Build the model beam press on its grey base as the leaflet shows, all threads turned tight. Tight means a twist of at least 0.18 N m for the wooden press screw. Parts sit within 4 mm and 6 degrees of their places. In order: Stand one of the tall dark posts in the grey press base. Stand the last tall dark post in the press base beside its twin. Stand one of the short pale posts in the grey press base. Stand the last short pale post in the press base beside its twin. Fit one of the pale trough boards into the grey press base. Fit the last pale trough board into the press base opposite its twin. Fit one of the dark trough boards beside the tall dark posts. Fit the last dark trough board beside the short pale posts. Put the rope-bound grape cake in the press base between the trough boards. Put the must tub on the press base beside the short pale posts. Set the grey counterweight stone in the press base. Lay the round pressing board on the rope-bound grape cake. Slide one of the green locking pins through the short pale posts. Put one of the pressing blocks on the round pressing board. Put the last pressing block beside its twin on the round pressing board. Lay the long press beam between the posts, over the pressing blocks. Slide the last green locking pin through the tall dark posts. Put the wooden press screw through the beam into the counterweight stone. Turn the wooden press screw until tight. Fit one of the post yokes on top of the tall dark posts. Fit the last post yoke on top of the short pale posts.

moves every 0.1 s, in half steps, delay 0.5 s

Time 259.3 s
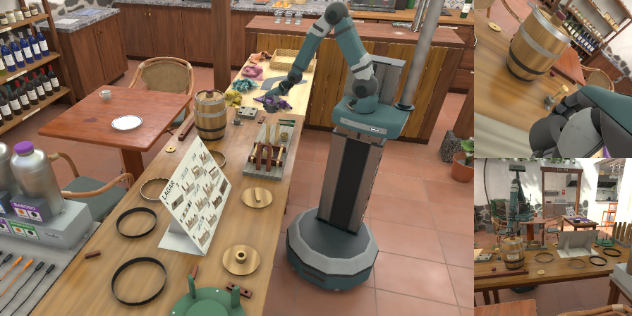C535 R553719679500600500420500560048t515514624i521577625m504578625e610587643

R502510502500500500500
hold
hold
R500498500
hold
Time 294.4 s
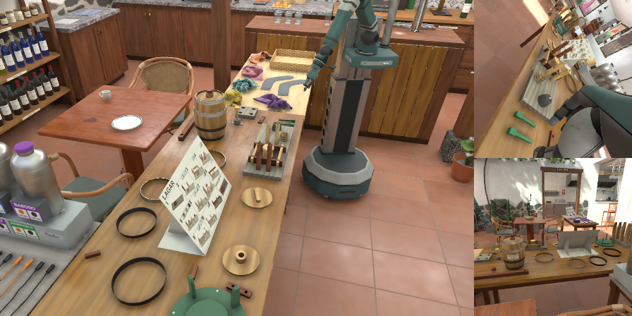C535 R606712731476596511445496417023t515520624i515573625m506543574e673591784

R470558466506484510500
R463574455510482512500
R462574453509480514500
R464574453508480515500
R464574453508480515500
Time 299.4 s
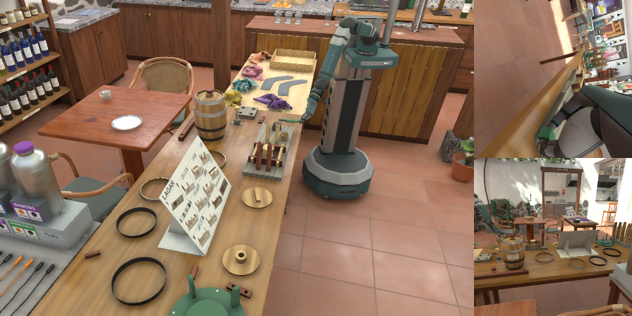C535 R601747694450586506485498401006t515530624i516559626m506544566e661626756

R531488480498496499500
hold
hold
R500500500500500500500
R501500498 B501500499
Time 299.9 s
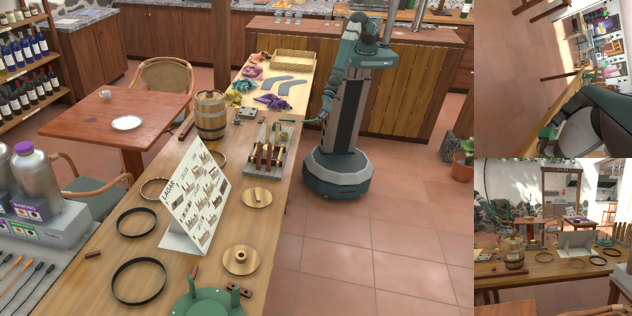C535 R619738681450587499497497400006t516530624i516559626m506544566e671619753

B506500497
R500500500 B517500493
B529500488
B540499483
B549499480
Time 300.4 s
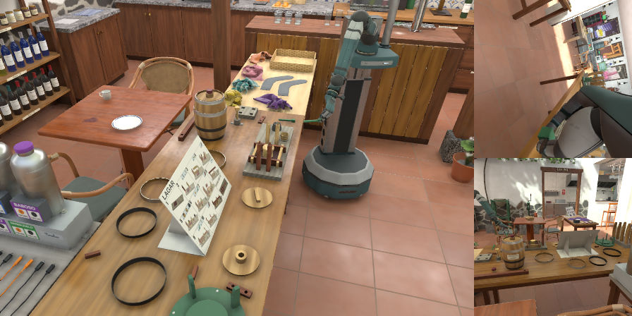C535 R620737680451587498498496400006t516530624i516559626m506544566e671619752

B556499478
B561499476
R498502499 B564498473
B565498473
B563499475
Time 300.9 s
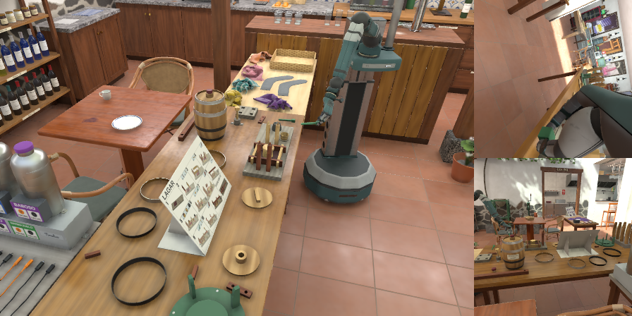C535 R613737668451587500492496400006t516530624i516559626m506544566e668619737

B557499478
B551499478
B543499482
R502498501 B532499487
B520500492
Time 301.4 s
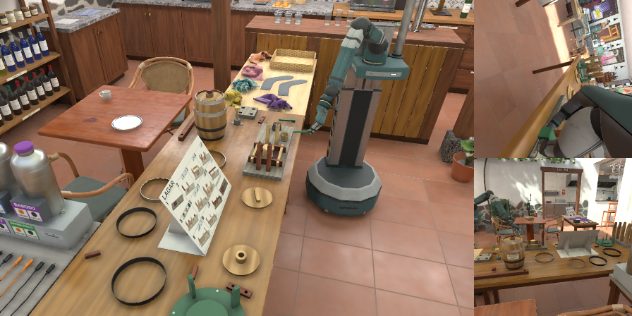C535 R598738644451587505483496402006t516530624i516559626m506544566e660619708

B509500497
hold
hold
hold
hold
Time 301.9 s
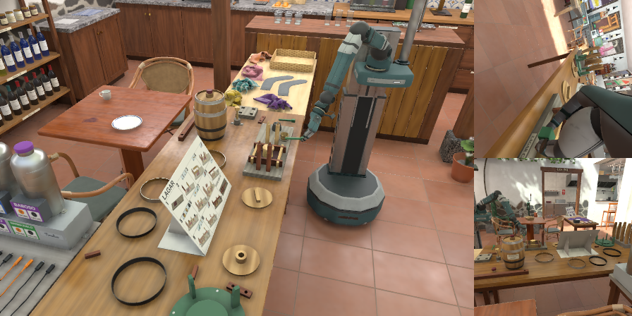C535 R588738630451587509477496403006t516530624i516559626m506544566e653619690

R493502517501500504500
R484504535502500509500
R483506537501500511500
R485506531502498509500
R489504524502500507500
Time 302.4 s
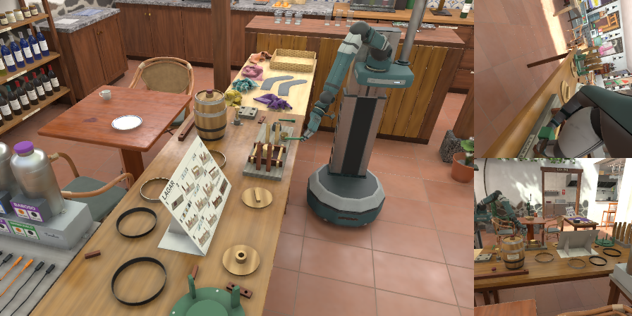C535 R588737630451587508477496403006t516530624i516559626m506544566e653619690

R491502518500500506500
R495502511
hold
hold
hold
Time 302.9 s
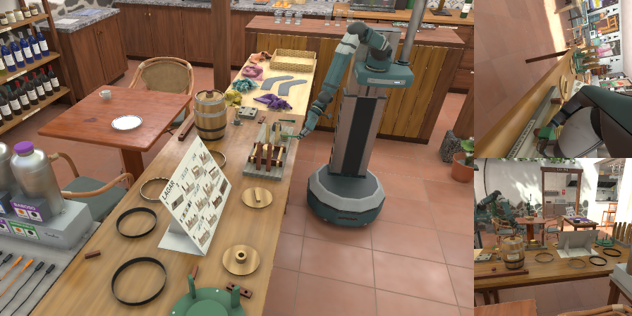C535 R584739638445583509477496403006t516530624i516559626m506544566e651619692

R498498499
R496498501t499504499m500500501
R494500500
R494500500
R491500502502500501500
R491500502
R493500502
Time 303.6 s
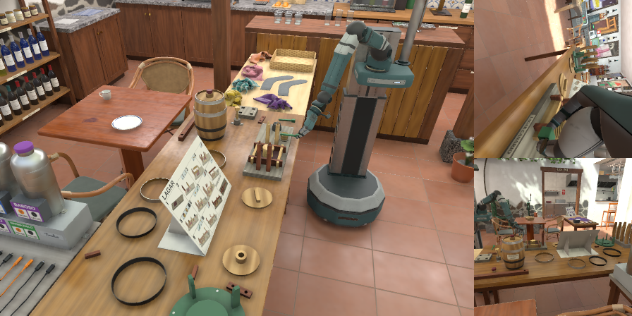C535 R583739639443582509478495403006t515530624i516559626m506544566e650619693

R495500503501502498500
hold
R500500500500500500500
hold
hold
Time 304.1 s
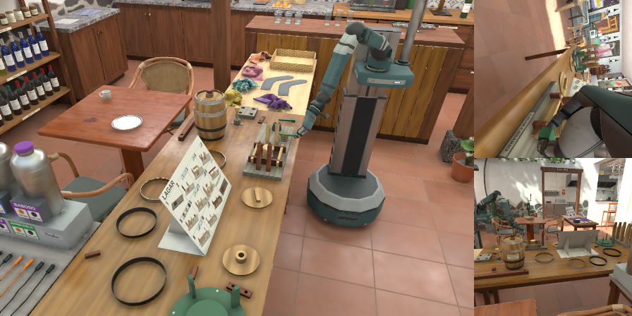C535 R581739640443582510477496403006t515530624i516559626m506544567e649620693

R506498500498500501500
R513498499494502500500
R513500499494502500500
R510500501496502501500
Rt501504499
hold
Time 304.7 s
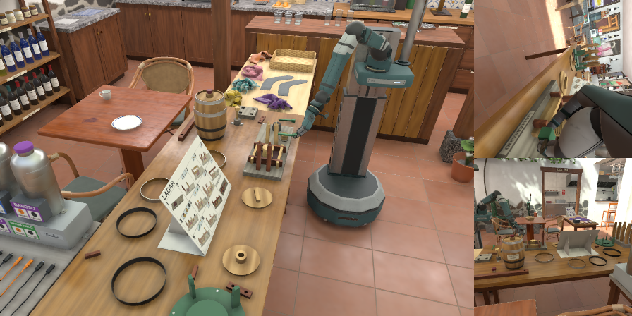C535 R581739640444582510477496403006t514530624i516559626m506544567e649619693

hold
hold
R502500499
hold
R500500500
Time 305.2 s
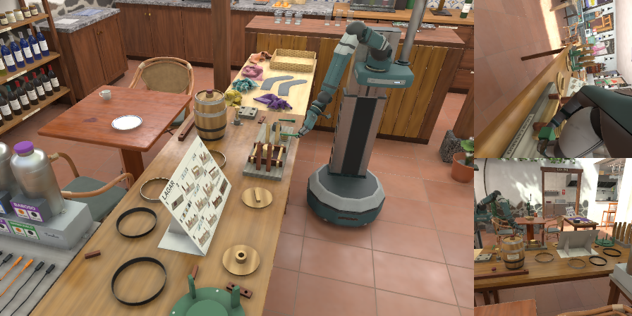C535 R583739640443582508475492403007t515530624i516559626m506544567e650619693

hold
R498500499502500501500
R499500498502498501500
R498500499502498501500
R496498501
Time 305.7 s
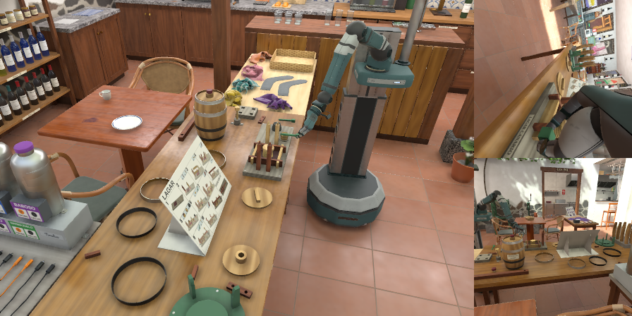C535 R583739640443582508476492403007t515530624i516559626m506544567e650619693

R493498502
R491500502500502500500
R491500502
R493500502
R496500501502500501500
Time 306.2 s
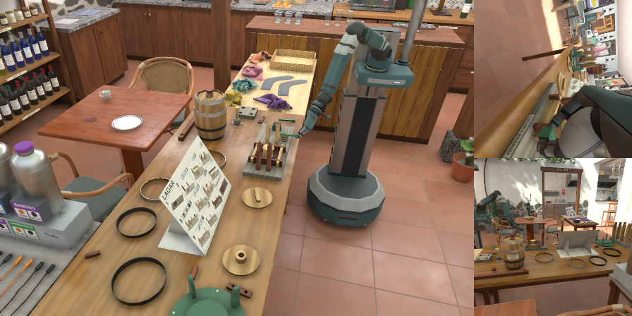C535 R583739640443582508476494403007t515530624i516559626m506544567e650619693

hold
hold
hold
hold
hold
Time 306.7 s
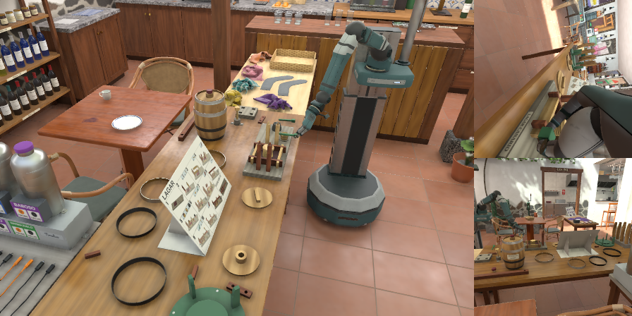C535 R581739640443582509476494403007t515530624i516559626m506544567e649620693

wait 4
R494500500
R489500501
R489500501501502498500
R489500501
R491500504502500501500
R491500502502500501500
R489500501
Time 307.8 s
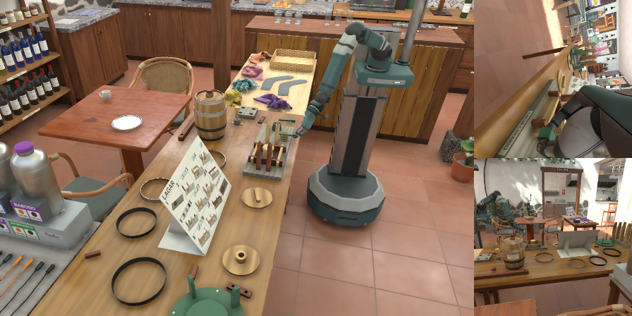C535 R579739640443582510476494403007t515530624i516559626m506544567e649620694

R489500501
R489500503
R489498503502502501500
R489498503
R489500503
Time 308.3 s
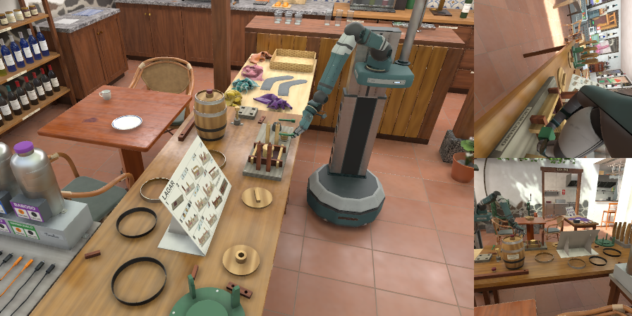C535 R577739640444582511475495403007t515530624i516559626m506544567e648621694

R489500503
R489500501502500499500
R489500501
R489500501500502500500
R491500504500502500500
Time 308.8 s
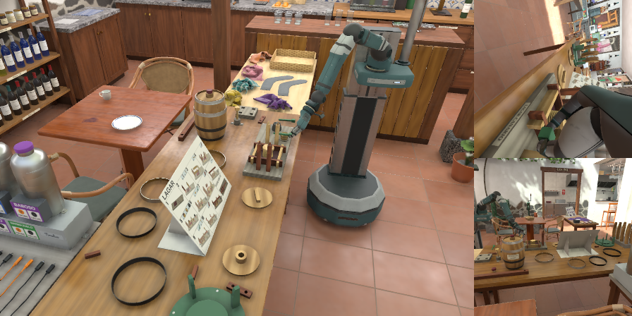C535 R574739641444582512474496404007t515530624i516559626m506544567e647622695

R491500504
R489500501
R489500501502500501500
R489500503
R489498503
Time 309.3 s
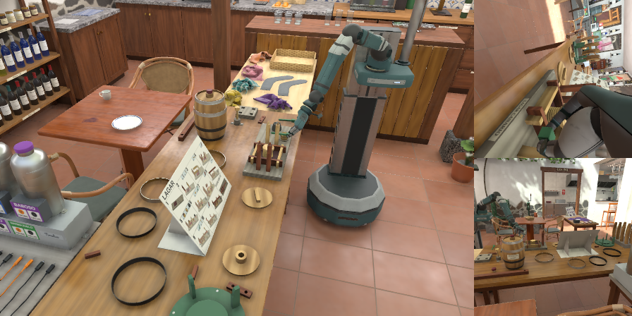C535 R571739642444582513473497404007t515530624i516559626m506544567e646623695

R489498503500502500500
R489500503t502504499
R489500501
R491500502502500499500
R491500504
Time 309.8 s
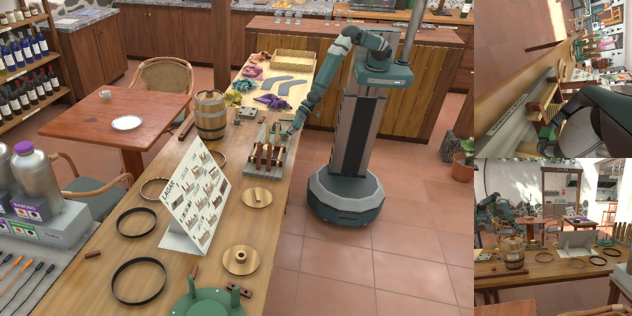C535 R568739642444582515473498404007t515530624i516559626m506544567e645624696

R489500503
R489500501
R489500501500500500500
R489500503
R491500504500500500500
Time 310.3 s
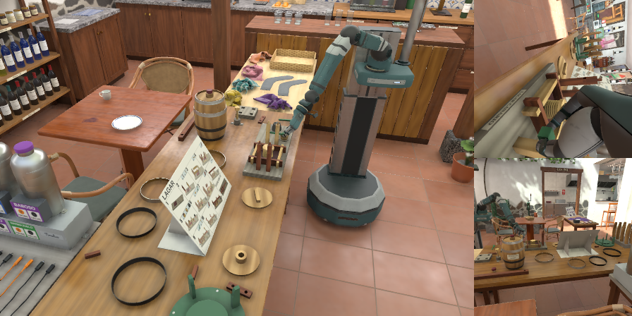C535 R565739643445582516472500404007t516530624i516559626m506544567e644625696

Rt499504499
R500498500500500500500
hold
R500500500
hold
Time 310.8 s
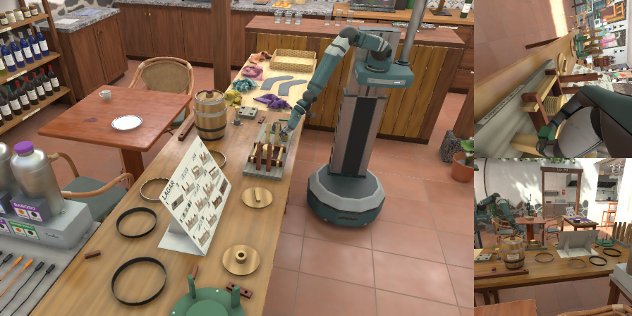C535 R562739644445582517471500404007t516530624i516559626m506544567e643626696

Rt500502500i500498500
Rt501500500i500499500
Rt500498500i500502500
Rt500496500i500504500
Rt500493500i500510500m500500502
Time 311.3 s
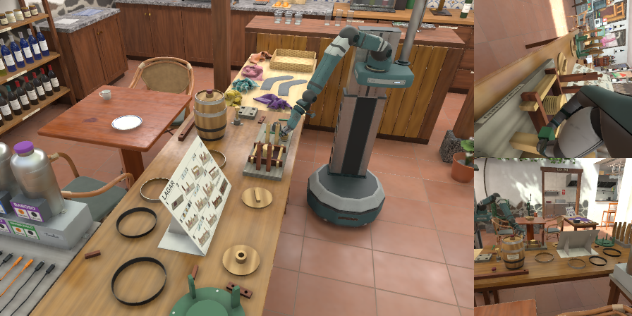C535 R562739644445582517471500404007t515530624i516559626m506544567e643626696

Rt500495500
Rt500499500i500505499m500501504
hold
R505494497m500500502
R514482496m500500502
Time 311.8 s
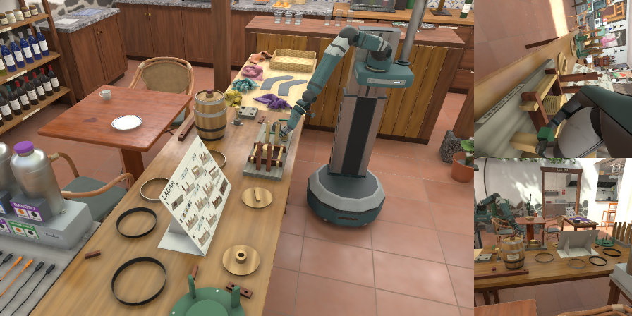C535 R562739644445582517471500404014t515525624i516564626m506544568e643626696

R520472495499498498500
R523466494m500500502
R518472495
R509486498
Rm500499501
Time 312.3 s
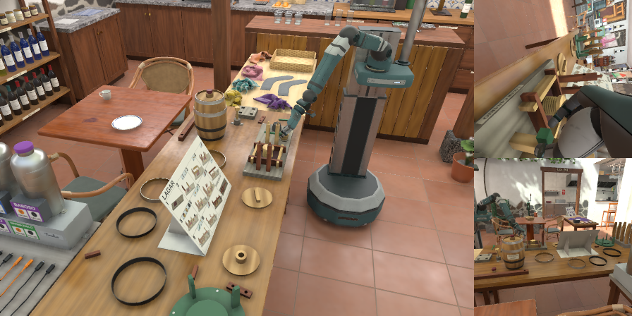C535 R563737643445582516471500404018t516524624i516570625m506544572e644624697

hold
hold
R499484502495506495500t499498500i499502500
R499468502490512491500
R499456504487518488500t500498500
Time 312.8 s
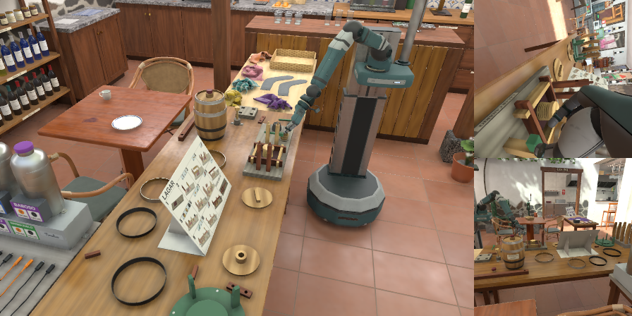C535 R567732642445582516472500404017t516524624i516570625m506543574e646619697

R498450506486520484500t500499500
R496446507486522484500
R496444505484522483500
R496444505484524483500
R496446505484524483500
R494446507486522484500
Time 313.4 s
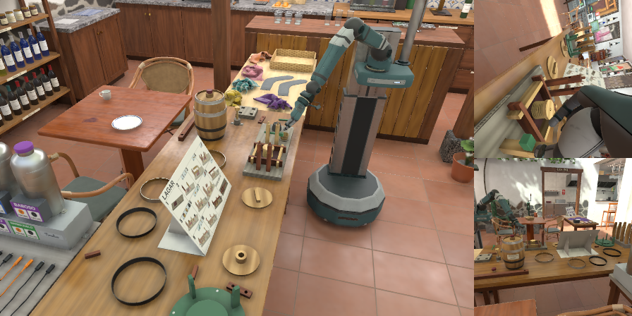C535 R567724643453587514462495408020t515523624i515571625m507543574e649613700

R494448507487520486500
R496456505489518488500
R497466503490514491500
R498480501495508495500
hold
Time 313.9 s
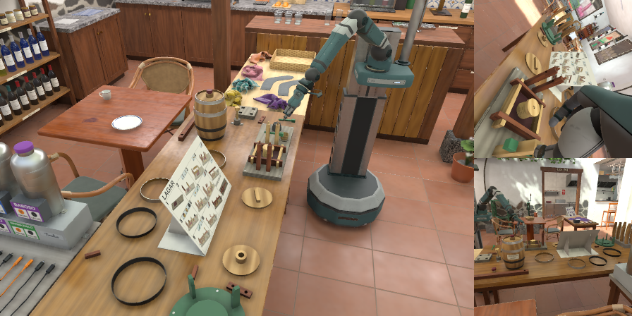C535 R567710644471595509442490419020t515522624i515571625m507543574e652605704

hold
hold
B501500500
B504500500
B509500499
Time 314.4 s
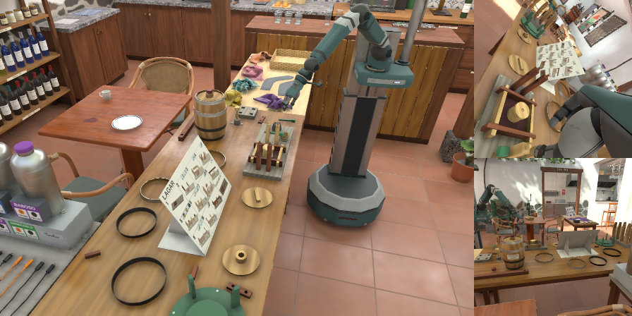C535 R566701645480598505431489428020t515522624i515571625m506543574e654602707

B514500498
B518500497
B522500496
B527500495
B531500495
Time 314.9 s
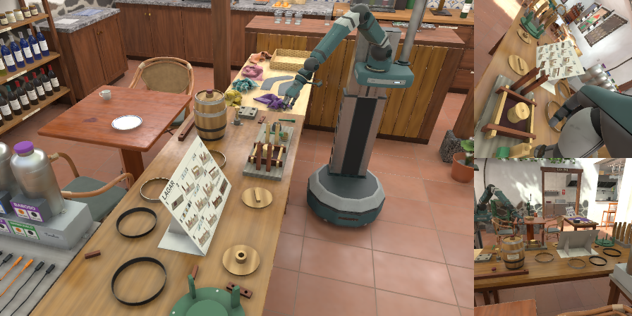C535 R566701643480598505431489428020t515522624i515571625m507543574e654602705

B535500494
B540500493
B544500493
B547500493
B550500492
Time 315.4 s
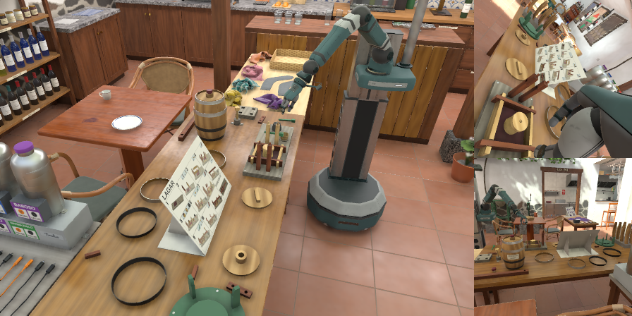C535 R562701632480598505430489429020t515522624i515571625m506543574e651602693

B554499491
B557499491
B560499492
R500500498 B563500492
B565499491
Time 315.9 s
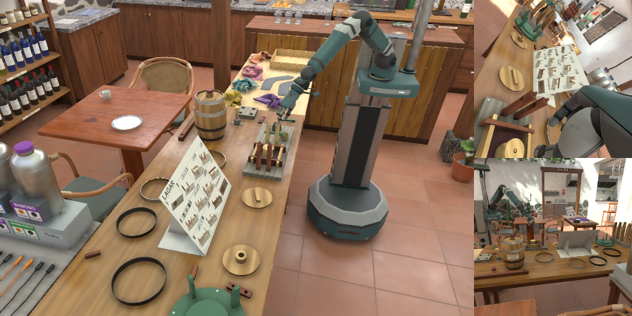C535 R556701612480598506429489431020t515522624i515571625m507543574e646602670

B567499489
B569499490
B571499491
B572499490
B574499490
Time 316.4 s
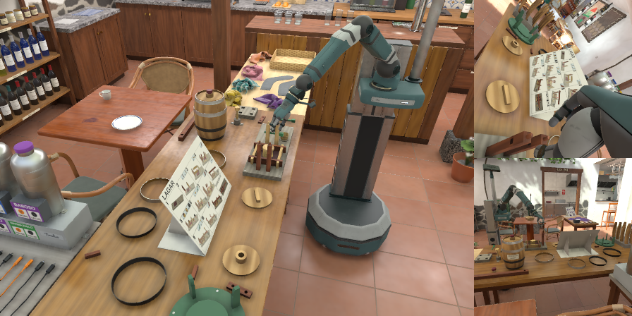C535 R545701584480598507426489433020t515522624i515571625m506543574e637602639

B574499490
B575499489
B574499490
B574499490
B575499489
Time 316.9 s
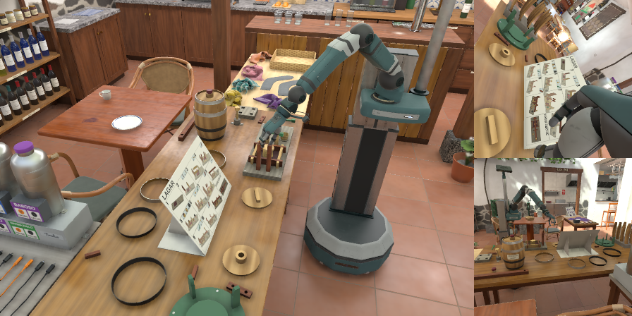C535 R532701553480598507423489437020t515522624i515571625m506543574e626602604

B574499489
B573499490
B571500490
B570500490
B569499489
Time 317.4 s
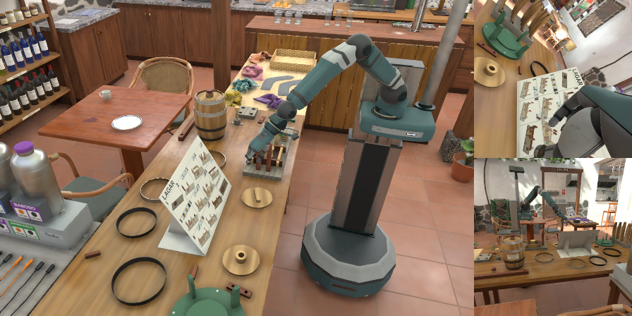C535 R516701520481598508421489440020t515522624i515571625m507543574e613602567

B567499489
B564499491
B562500492
B559500492
B556500491
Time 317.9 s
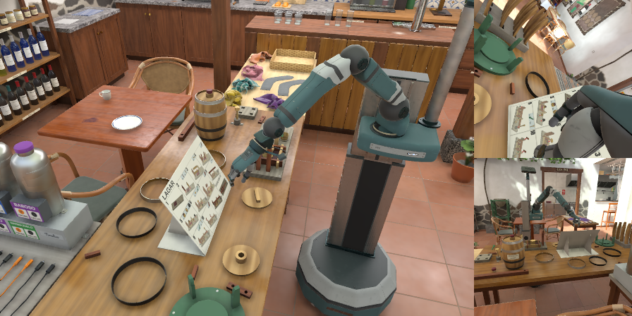C535 R500701490481598509418489443020t515522624i515571625m506543574e599602533

B553499490
B549499492
B545500494
B542500496
B538500494
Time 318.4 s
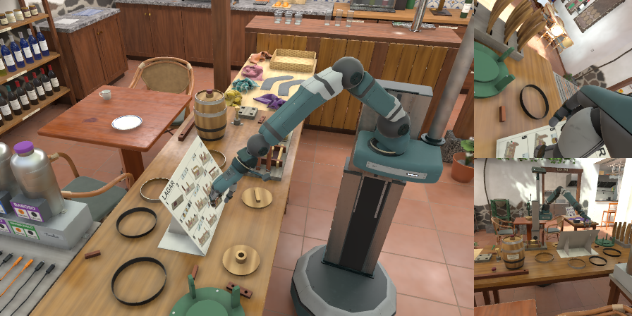C535 R486701463481598510417490446020t515522624i515571625m507543574e586602503

B534500494
B530500495
B525500496
B521500496
B517500497
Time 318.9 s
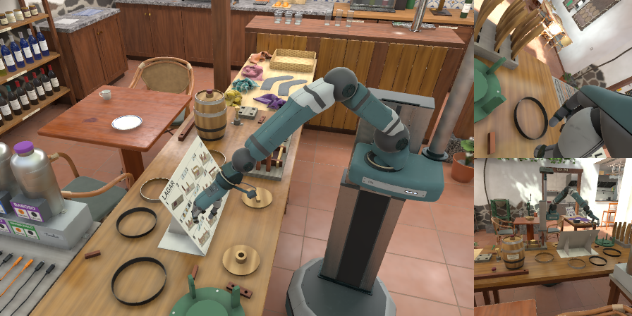C535 R474701445482598510415489448020t515522624i515571625m506543574e575602482

B512500498
B507500499
hold
hold
hold
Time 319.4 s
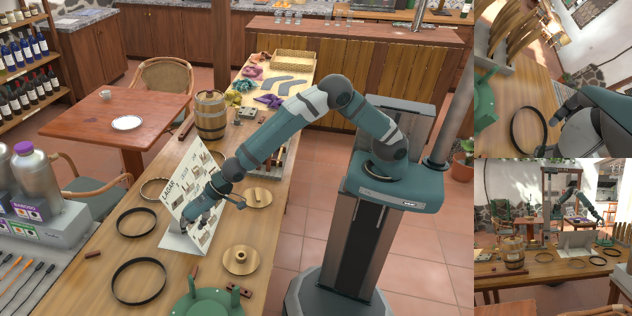C535 R468701436482598510414489449020t515522624i515571625m507543574e569602471

hold
hold
R498526506494510496500
R498554512486518492500
R496570516484522492500
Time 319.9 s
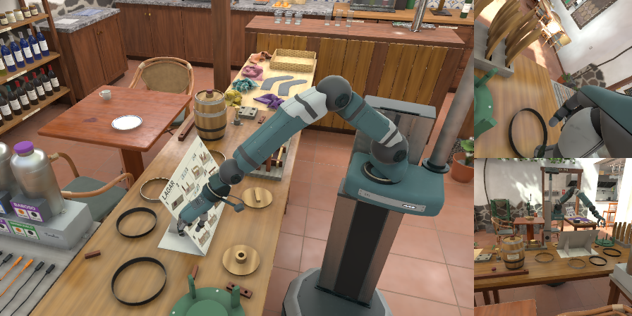C535 R467701434482598510414489449020t515522624i515571625m506543574e569602470

R496572516482524492500
R496572516482526490500
R496570516482526490500
R494570518484524492500
R494570518484524492500
R496568518484524492500
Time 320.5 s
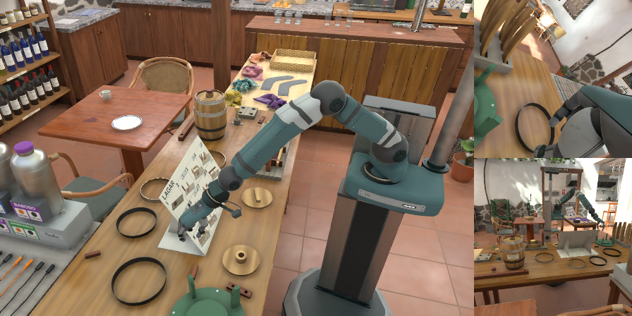C535 R467713437488599503408490463020t515522624i515571625m507543574e563609470

R496564516484524494500
R496554514486520494500
R496540512490516496500
R498522508
hold
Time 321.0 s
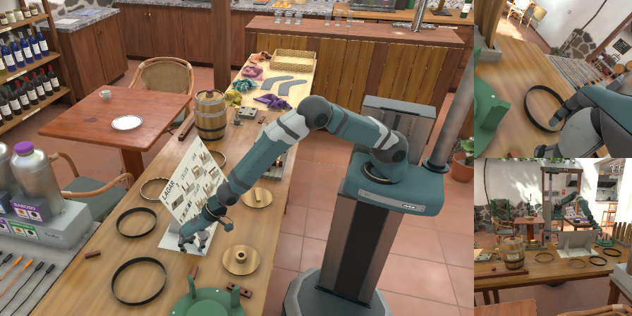C535 R466732440496599488401495487020t515522624i515571625m506543574e555621470

R502500500500500500500
hold
R500502500498502500500
R500518500494508500500
R504536502488516498500
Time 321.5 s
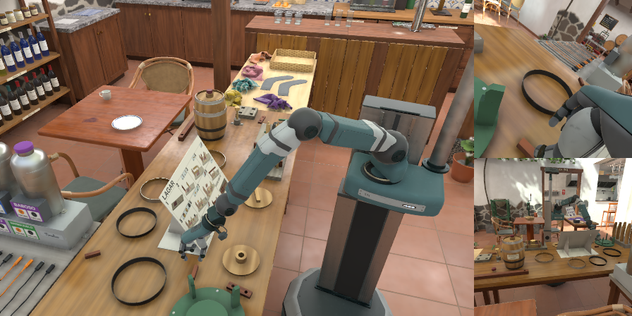C535 R465743443498598480400498501020t515522624i515571625m506543574e552627471

R504546502484518498500
R504548500484518500500
R502546500490512500500
R500540500496506500500
R500532502498502500500
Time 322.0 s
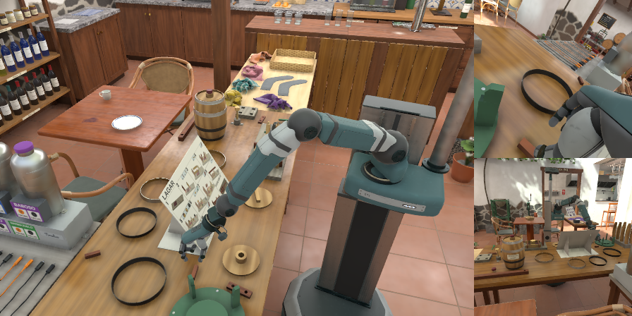C535 R465746443497597476400499506020t515522624i515571625m506543574e551630471

R500522502
R502512500
hold
hold
hold
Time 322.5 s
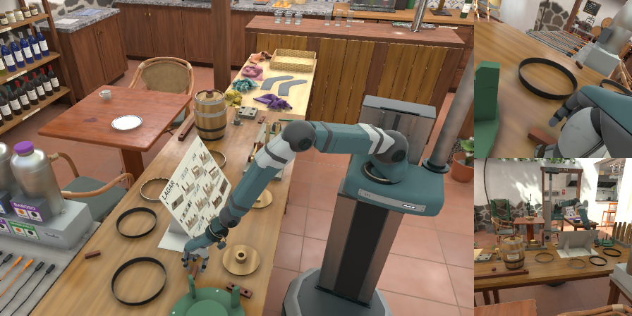C535 R466758442495595468401501517020t515522624i515571625m506543574e548639470

hold
hold
R498500502
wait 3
Rt500505500i500496500
hold
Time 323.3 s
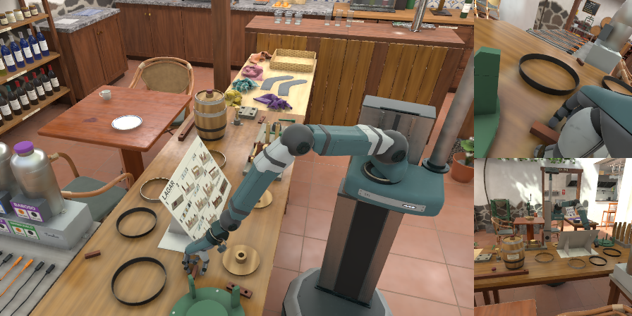C535 R466760442495594468402500517020t515522624i515571625m507543574e548640470

Ri500496500
Rt500504500i500496500
Rt500504500i500496500
Rt500504500i500496500
Rt500504500i500496500
Rt500504500i501496500
Rt500504500i501496500
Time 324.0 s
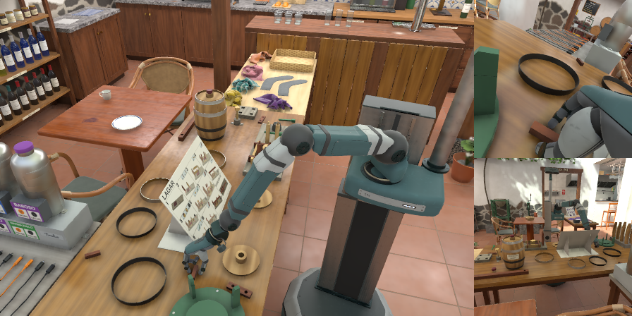C535 R466760443495594468402500517013t515527624i515568625m507543574e548640470

Rt500504500i501496500
Rt499500500i499500500
Rt500506498i500494498m500500499
Rt501513495i502487495m500500497
Rt502517494i503483494
